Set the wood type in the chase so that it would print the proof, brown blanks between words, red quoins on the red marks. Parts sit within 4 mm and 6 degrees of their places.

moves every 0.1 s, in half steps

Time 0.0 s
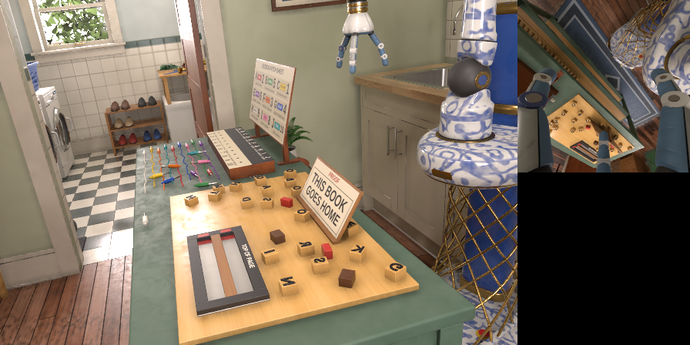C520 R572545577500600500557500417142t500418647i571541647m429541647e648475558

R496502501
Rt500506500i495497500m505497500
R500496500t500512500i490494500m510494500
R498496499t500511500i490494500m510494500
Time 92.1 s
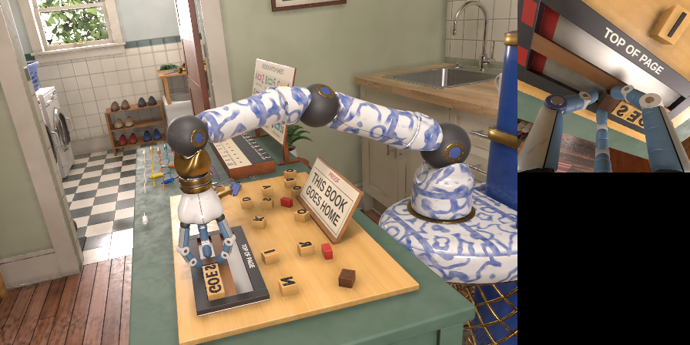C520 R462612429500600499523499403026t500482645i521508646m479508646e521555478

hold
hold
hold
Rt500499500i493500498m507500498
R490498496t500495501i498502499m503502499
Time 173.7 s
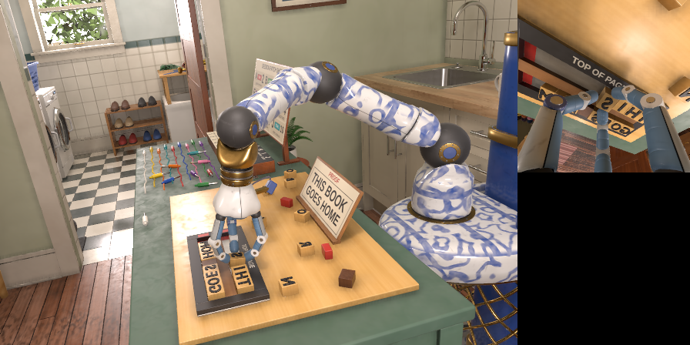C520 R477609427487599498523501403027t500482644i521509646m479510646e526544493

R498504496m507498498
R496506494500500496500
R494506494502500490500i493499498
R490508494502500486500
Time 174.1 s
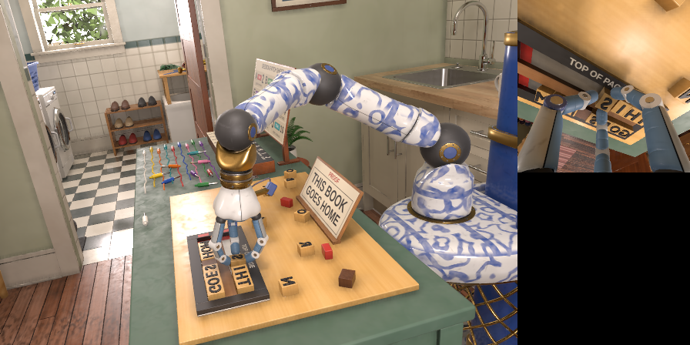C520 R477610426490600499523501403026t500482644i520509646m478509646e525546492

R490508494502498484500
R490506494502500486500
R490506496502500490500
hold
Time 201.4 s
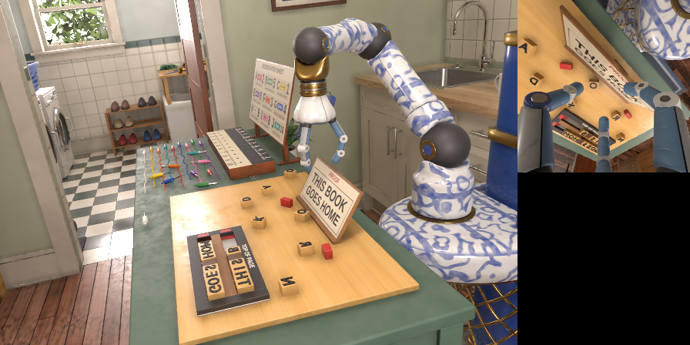C520 R527582477499600499546500411068t500458647i536521646m464521646e570528541

R570514554502490498500
R544516534500494496500
R520516516500496496500
R504510504
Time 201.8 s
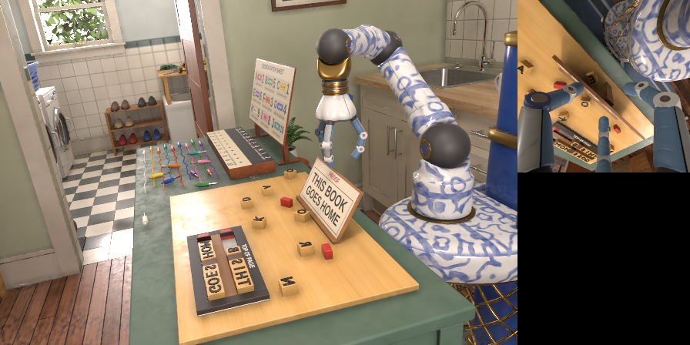C520 R538585486499600500551500414068t500458647i536521646m464521646e579534551

hold
hold
hold
hold
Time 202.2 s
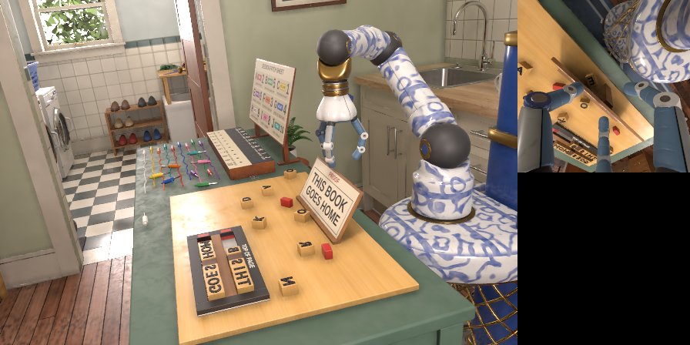C520 R539585486500600500551500414068t500458647i536521646m464521646e579534551

R492502496500498500500t500498500i502501500m499501500
R486502494500494502500
R474502488498486504500
R464502482498478506500
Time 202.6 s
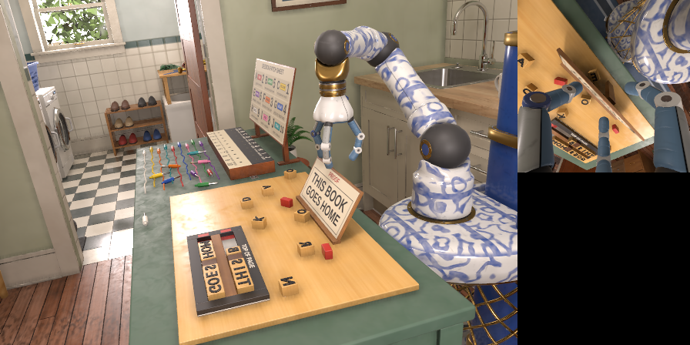C520 R535585484498600500557501418070t500456647i537522646m463522646e576535550

R460504480498476508500
R466508482498478508500
R478522488498486508500
R490538494498496508500
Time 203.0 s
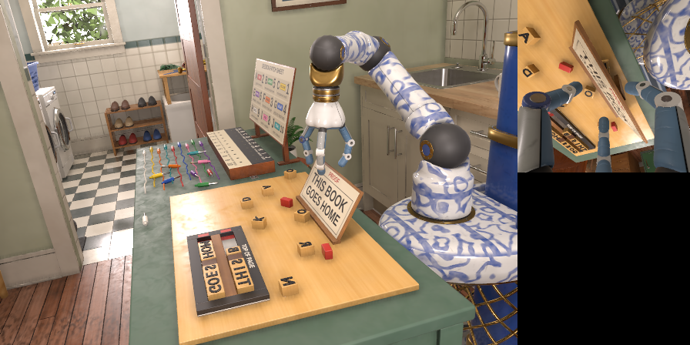C520 R530589482492600498568504426071t500456647i537522646m463522646e571537550

R494544498496500508500
R494546498496500508500
R492546496498500508500
R492544496498500508500
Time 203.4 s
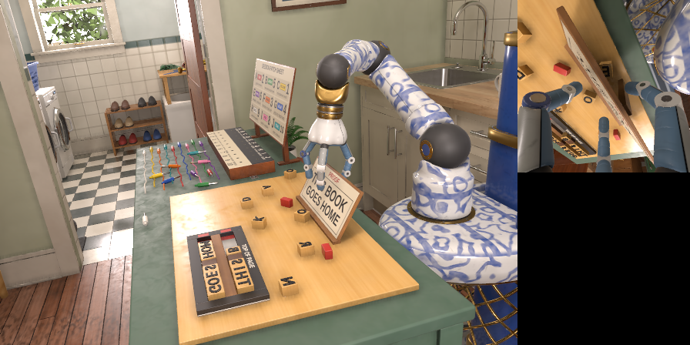C520 R529598481485599497567508426071t500456647i537522646m463522646e571540553

R490544496498500508500
R488544498498500508500
R484540496496500508500
R482536494496500506500
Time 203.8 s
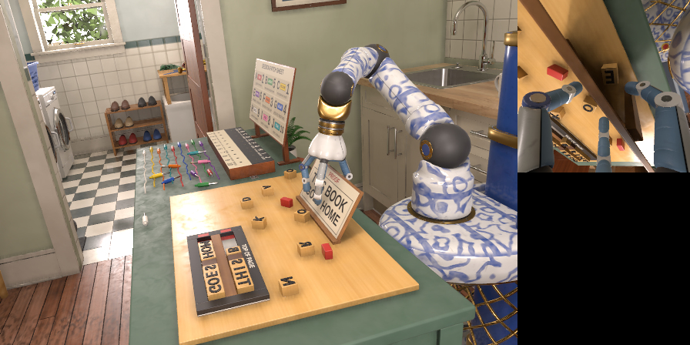C520 R526607481480598495567510426071t500456647i537522646m463522646e571542554

R486526494
R490516496
hold
hold
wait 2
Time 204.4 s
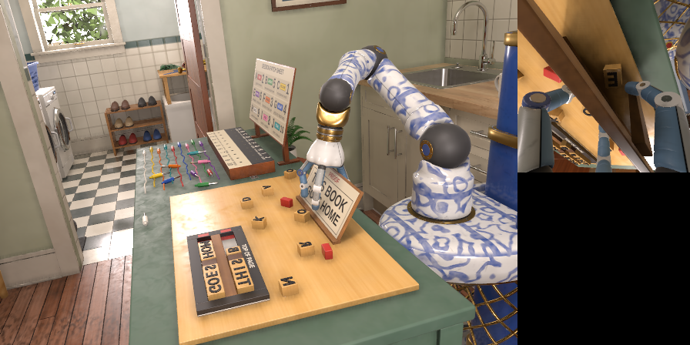C520 R525609481479598495566511426071t500456647i537522646m463522646e570543554

hold
R498504496
R498504496500500500500
hold
hold
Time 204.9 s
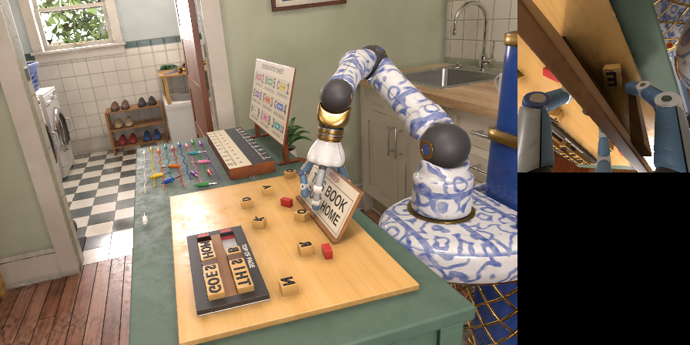C520 R525610481479598495566511426071t500456647i537522646m463522646e570543554

R494502498500498500500
R492502498500498502500
Rt500504499i495497499m505497499
Rt500502500i498499500m501499500
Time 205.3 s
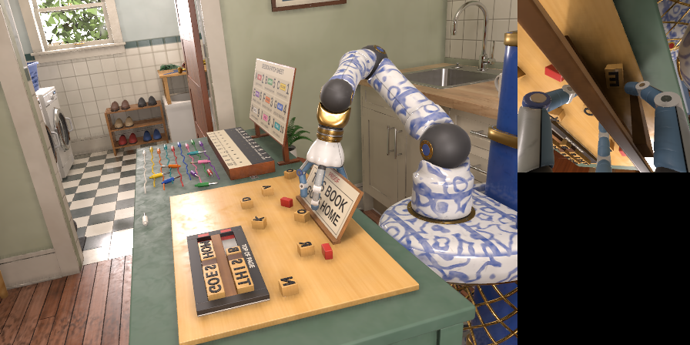C520 R525610481477597495567512427067t500458646i536521646m465521646e570543554

R496502498498500502500t500503500i497498500m503498500
Rt500505500i495497500m505497500
R496504498t500501500i499500500m501499500
R494504498t500504499i495497499m505497499
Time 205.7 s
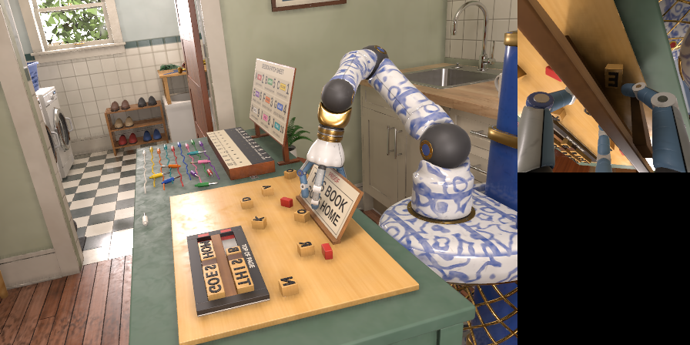C520 R525610481476597495567512426060t500461646i533519646m468519646e571543555

R494504504500500502500t500501500i500500501m500500501
R492502510t500503500i496498500m504498500
R492502514t500501501i500500501m500500501
R492504514t500502500i497498499m503498499
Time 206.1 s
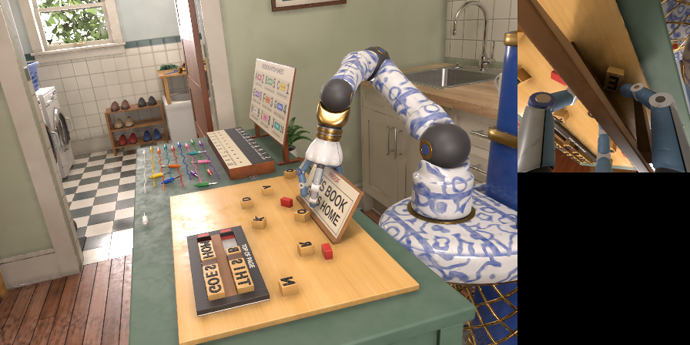C520 R524610483475597495566513426055t500464647i530518647m470518646e572544556

R494504510t500500501i501500500m499500500
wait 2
Rt500501499
Rt500501499
R496504496
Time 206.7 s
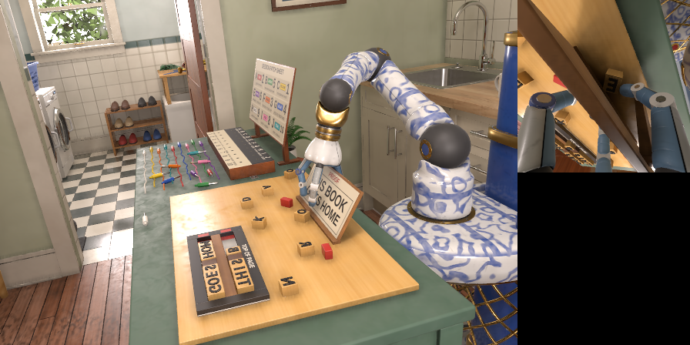C520 R524610485475597495566513426055t500465646i531518646m469518646e573545557

R498504484t500499500
R502502474
R500502478498500500500
R498502486
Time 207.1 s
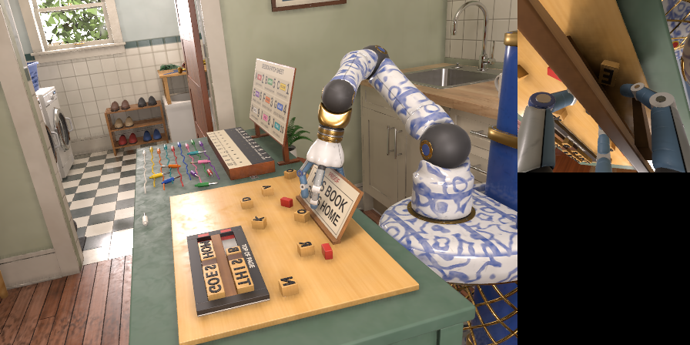C520 R524610481475597495566513426055t500464646i531518646m469518646e571543555

hold
hold
hold
R498504500
Rt500502500i499500500m501500500
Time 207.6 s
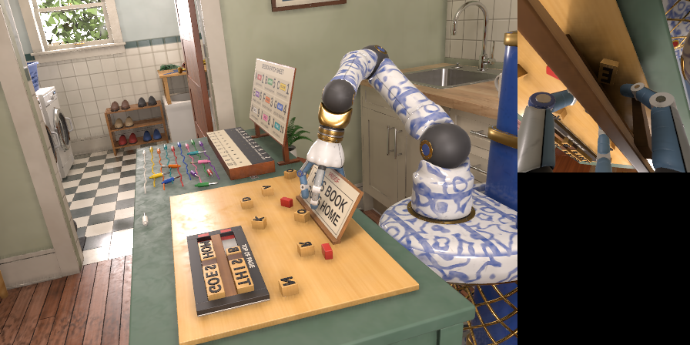C520 R524610481475597494566513426055t500464646i531518646m469518646e571543555

R496502502t500503499i496498499m504498499
R494502504498500502500t500502500i498499500m501499500
R494504504t500501500i498499500m502499500
R494504504498500502500t500504499i496497499m504497499
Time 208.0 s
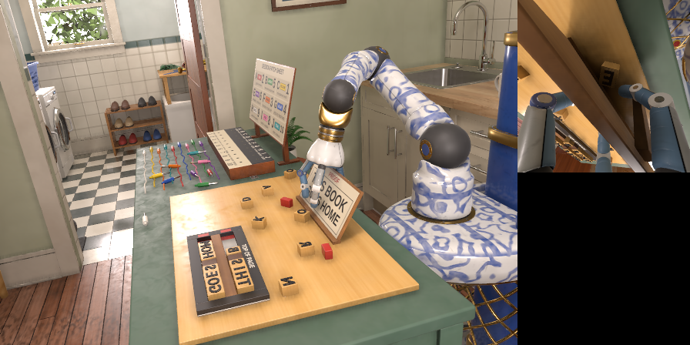C520 R524610482474596494566513426051t500466646i529517646m471517646e572544556

R494504504t500500501i501500500m499500500
R494502506498500502500t500503499i496498499m503498499
R494502506t500500501i500500501m500500501
R494504504500500502500t500501500i499500500
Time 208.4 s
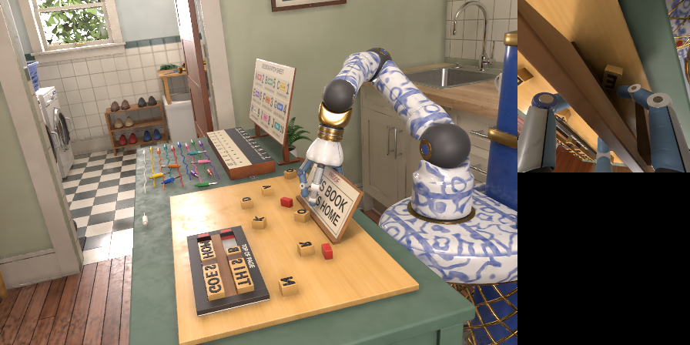C520 R524610483472596493566514426046t500469646i526515646m473515646e574546557

R494504504500500502500t500504499i496498499m505498499
R494504506500500502500t500504500i497498500m503499500
R492504506m503499501
R492504504t500503501i503501501m502499501
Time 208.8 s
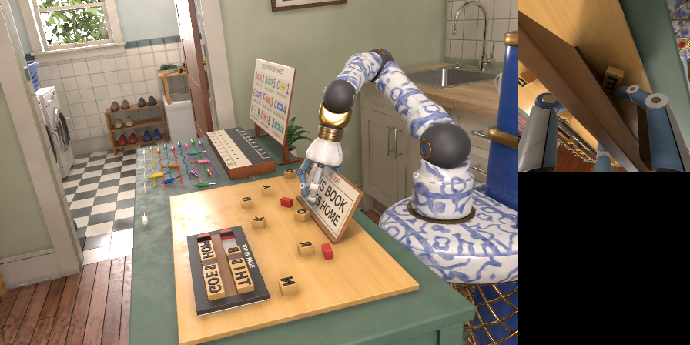C520 R523610485471595493566515426040t500472646i524515646m476514646e575546558

R492504506500500502500t500499500i500499500m501500500
R492504506t500502499i496495499m504498498
R492504506498500502500t500503499i494494498m505497498
R492504508t500502499i495495498m503498498
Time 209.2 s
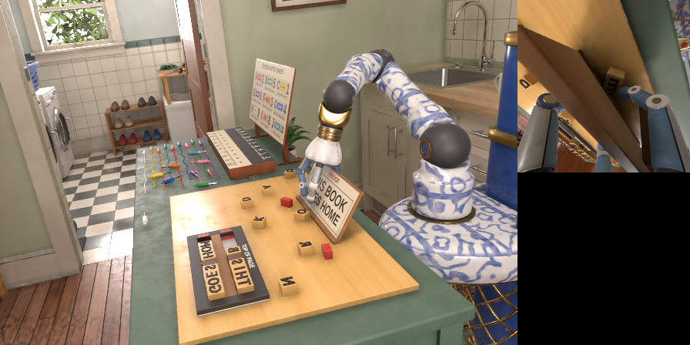C520 R523610486470595493565515426038t500474646i524518646m479512645e577547559

R490504508t500502499i495493498m502498499
R490506508500498502500t500499500i496493499m499500500
R492506506t500501500i495491498m500499500
R492504506m501500500
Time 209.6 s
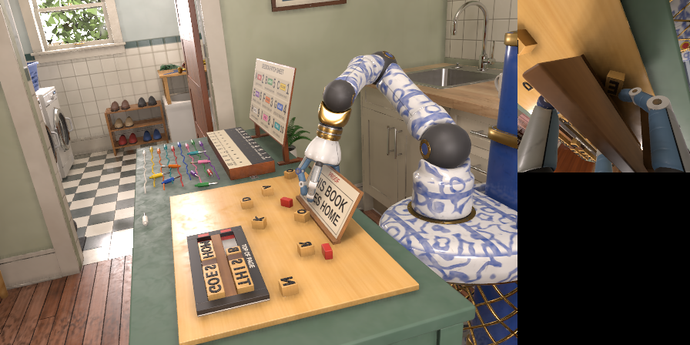C520 R522610488469595493565516426036t500475645i523520646m480511644e578549561

R490504502498500500500
hold
hold
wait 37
R490506500500498502500t500499500i495491498m499500500
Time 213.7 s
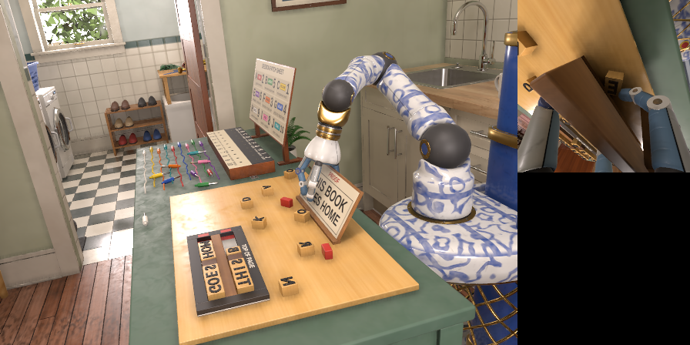C520 R522610489469595492565515426035t500476645i524520646m482511644e579549561

R488506500i496491498
Ri495490498
R490504500i496491498
Ri495490498
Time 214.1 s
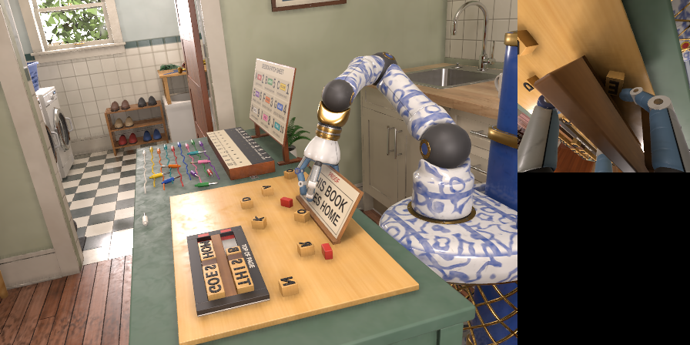C520 R522610489469595492566515426037t500475645i524521646m481511644e579549561

R492504500502500500500i496490498m499501500
Ri494490498m501500500
Rt500497501i498495500m495503502
Ri498494501
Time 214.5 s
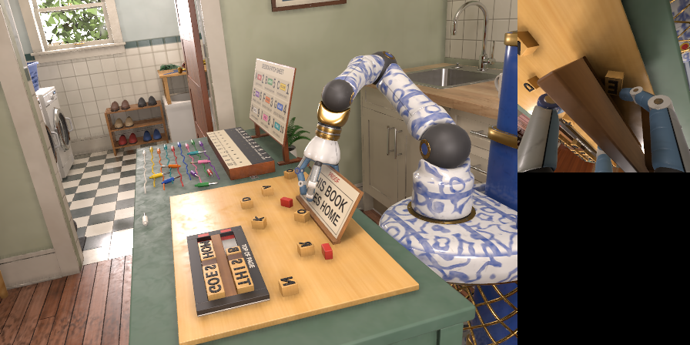C520 R522610489469595493566516426038t500475645i525521646m480512645e578549561

R492504500500500500500t500496502i499494501m494503502
R494504500500500498500t500497501i498493500
Rt500497500i499492499m497502500
Ri499491499
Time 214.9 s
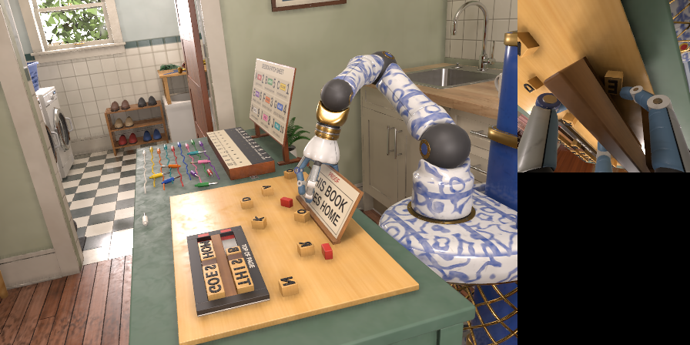C520 R522610489470595493566515426046t500470647i527520647m475515647e578548560

R496502500t500497500i500491499m497502500
R496502500500500498500i500491498
Rt500497500i500494498m497502500
Rm498501500
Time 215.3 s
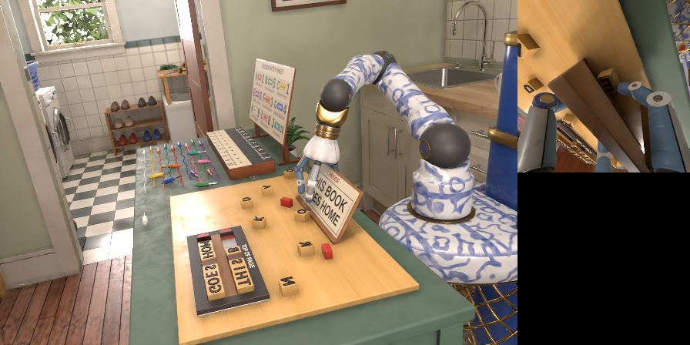C520 R522610489471595494566515426050t500467647i531513647m472516646e578548560

Rt500497500i499498499m498501500
R496502498500500498500i499499499m498501500
Rt500497500i500500499m497501500
R498502498i500501500m498501500
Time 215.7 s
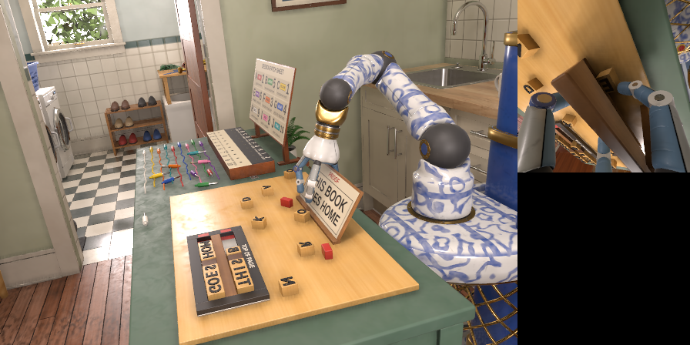C520 R522610489471596494566515426054t500464646i532513646m469518646e578548560

Rt500497500i501503500m498501500
Ri501505500m498501500
R496502498500498498500t500498500i502506501m498502500
R498502498t500498500i502505501m497502500
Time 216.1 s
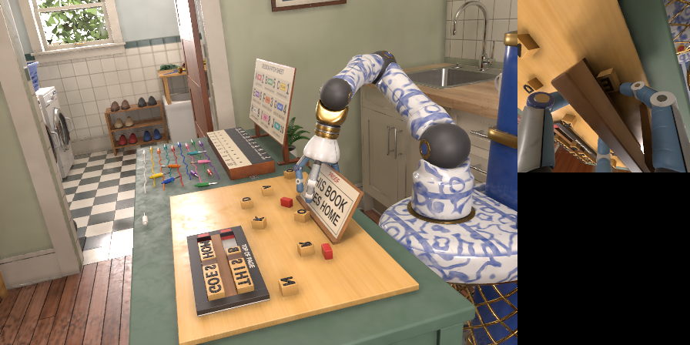C520 R522610490472596494566515426060t500462646i533517646m467519646e578548560

R498502498500500498500t500497500i503503500
Rm497501500
R496502498500500498500t500498500i502501500m498501500
R496502502500500496500t500498500i502501500m498501500
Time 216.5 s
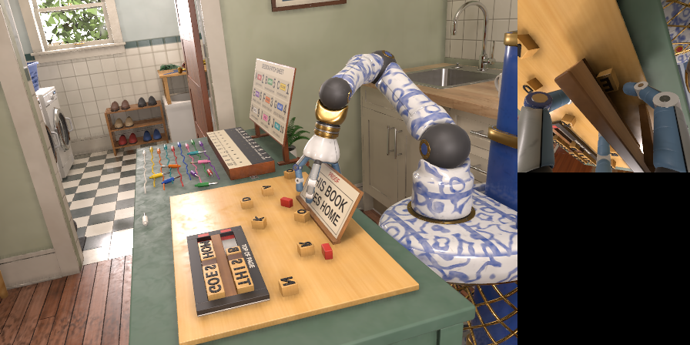C520 R523609490473596494566515426066t500459646i535520646m464520646e578548560

R496504508500500494500
R494504518i501501500
R490504524
R490502518
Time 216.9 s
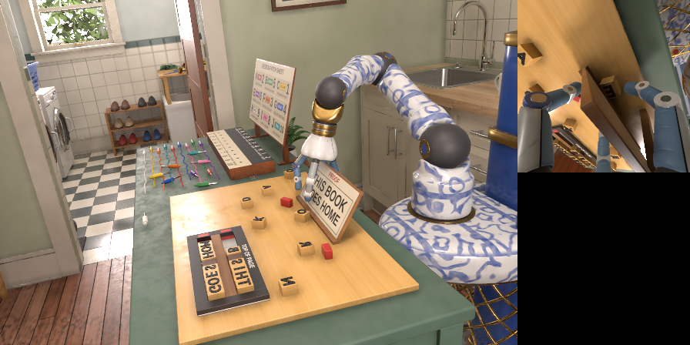C520 R522610493475597494566513426069t500458646i537521646m463521646e579549561

R494502508
R496502502
hold
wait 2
R498504500
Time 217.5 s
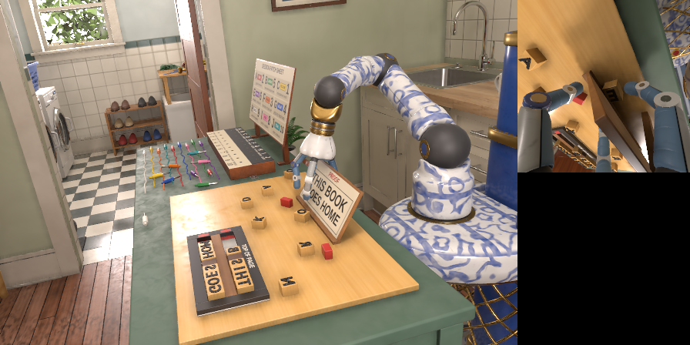C520 R522609495475597495566513426069t500458646i537521646m463521646e580550562

hold
Rt500504499i495497499m505497499
R496504500t500502500i498499500m502499500
R494504502t500502500i497498500m503498500
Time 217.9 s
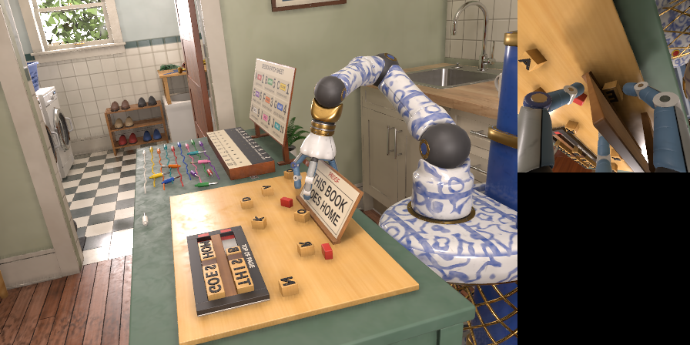C520 R522610495475597495566513426063t500460646i534520646m466520646e581550562

R494504502498500500500t500504500i495497500m505497500
R494504502t500500501i499500500m501500500
R494504502500500502500t500504499i495497499m505497499
R494504502t500501500i500500501m500500501
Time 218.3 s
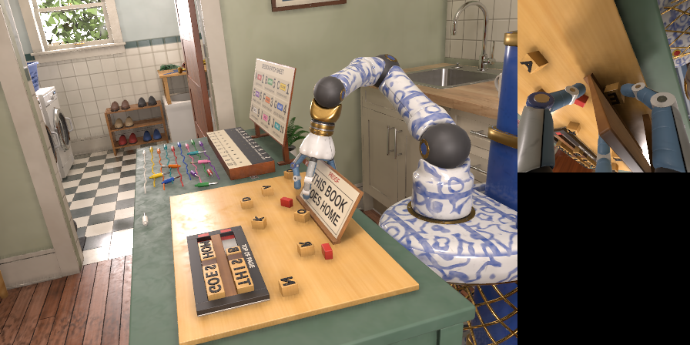C520 R521610496474596494566513426058t500461647i532518646m468518646e581551563

R494504502498500502500t500503500i497498500m503498500
R494504508t500505500i494497499m506497499
R494504514t500500501i499499500m501499500
R490502524t500500501i502501500m498501500
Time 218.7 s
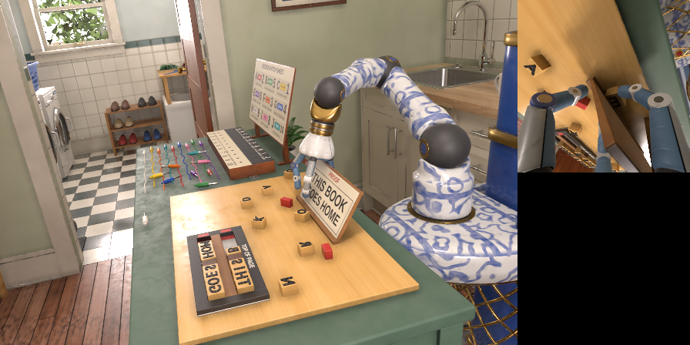C520 R521610498473596494566514426049t500466646i527516646m473516646e583552564

R488502530t500499500
R488504534
R488504534t500502499i500500501m500500501
R488502530t500505499i495497499m505497499
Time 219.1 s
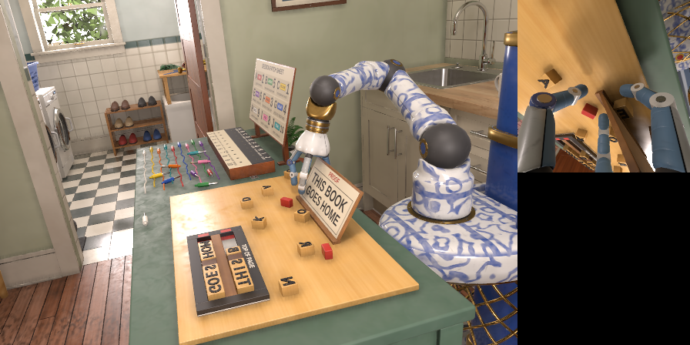C520 R519610506473596494566514426054t500465646i531518646m469518646e587556566

R490504526t500502500i499499500m501499500
R490504520t500501500i498499499m502499499
R490504516t500503500i495497499m505497499
R492504514t500500501i500500501m501500500e544514508
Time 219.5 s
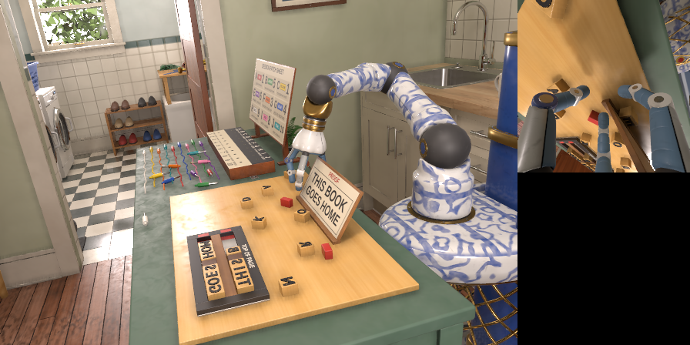C520 R517610510473596494566514426047t500468646i527516646m473516646e589558567

R492504512t500503499i496498499m504498499e544516510
R492504512t500501500i500500501m500500501
R492504512t500502499i498499499m502499500
R490502514t500504499i495497499m505497499
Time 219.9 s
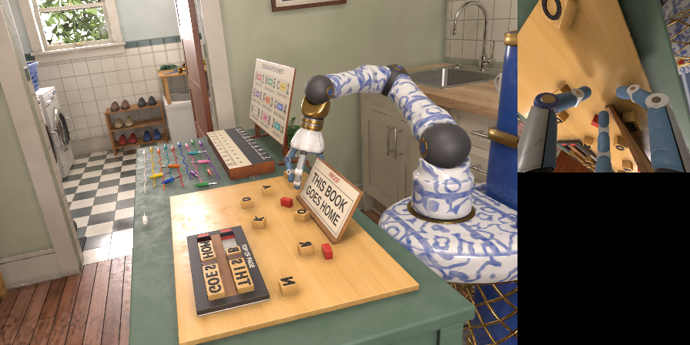C520 R517611513473596494566514426042t500470646i525515646m475515646e590560568

R486502516t500499500i500500501m500500501
R488504514t500502500i496498499m503498499
R490504508t500499501i502501501m498501501
R494502504t500501500i498499499m502499499
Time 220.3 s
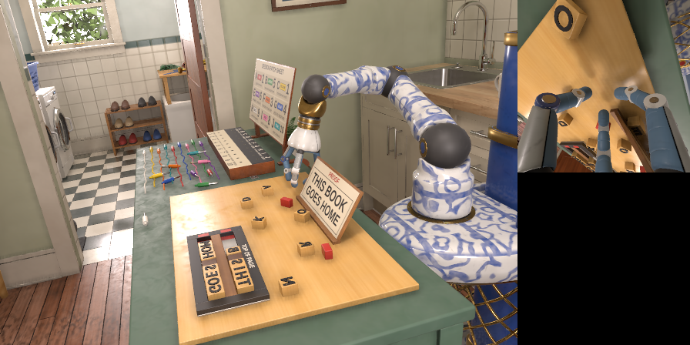C520 R515611516473596494566514426037t500472646i523513646m477513646e590560568

Rt500499501i502501501m498501501
Rm498501501
Ri502501501
R496502498
R496492498
